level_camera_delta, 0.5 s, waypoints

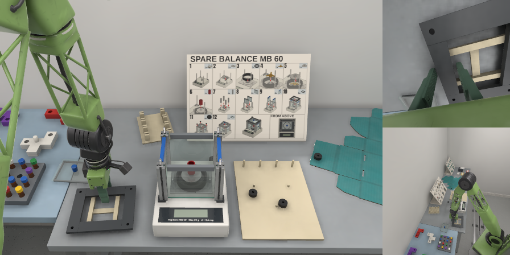R -266 810 667, 0 100 0, 6 0 -100, 44. Base. Camera 814, -1 64 77, 100 1 0

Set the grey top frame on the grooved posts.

R500500500500500500475
